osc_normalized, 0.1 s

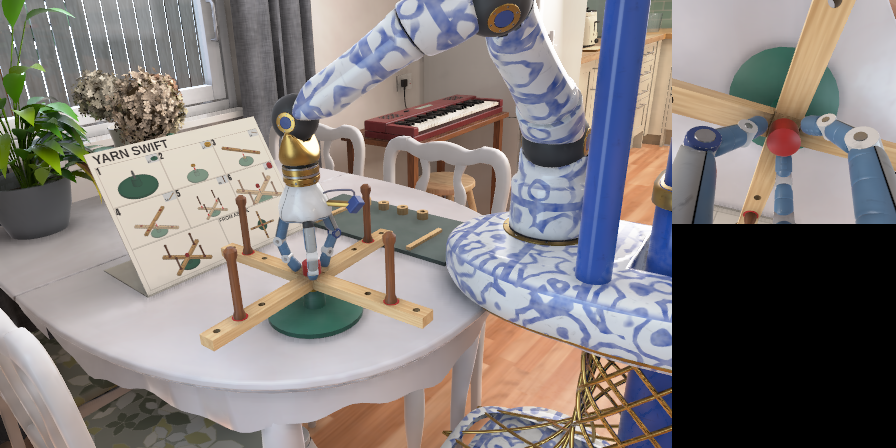R 340 352 94, -1 -1 -100, 22 98 -1, 39, tips 0 -27 147, 24 14 146, -24 14 147. Base. Camera -236 958 499, 60 -71 -37, -78 -63 -6

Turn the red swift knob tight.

[0.000, 0.002, 0.002, -0.002, -0.001, 0.319, 0.46, 0.000, 0.000, 0.000, 0.000, 0.000, 0.000, 0.000, 0.000, 0.000, 0.000, 0.000, 0.000]
